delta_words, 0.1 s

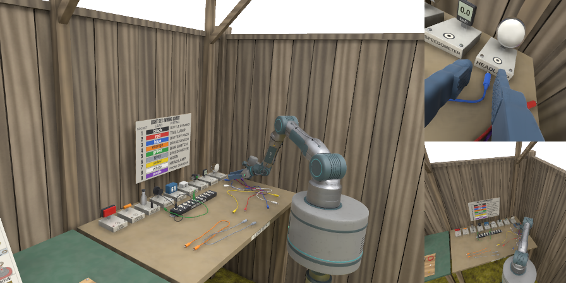R 171 729 2090, -81 37 46, 44 -12 89, 34. Base. Camera 1619, 1 23 97, 100 -5 0

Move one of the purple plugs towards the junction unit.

R up 2 near 1 tipaway 1 ccw 2 tipright 1 B500500500
